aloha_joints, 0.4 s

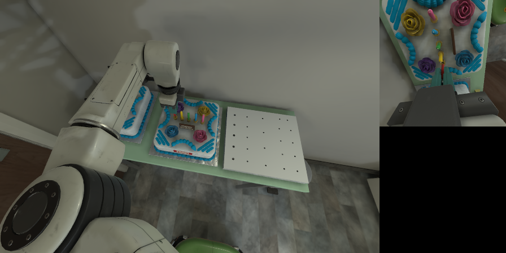R joints -75 75 90 72 -76 -85 92, 786 320 126, 0 0 -100, -100 1 0, 8. Torso joints 506. Base. Head 10 64. Camera 503 206 579, 43 8 -90, 17 -99 0
[-1.310, 1.314, 1.576, 1.264, -1.330, -1.491, 1.611, 0.09, 0.506, 0.000, 0.000, 0.000, 0.173, 1.116]

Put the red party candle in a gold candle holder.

[-1.304, 1.284, 1.587, 1.240, -1.306, -1.466, 1.624, 0.09, 0.506, 0.000, 0.000, 0.000, 0.173, 1.116]
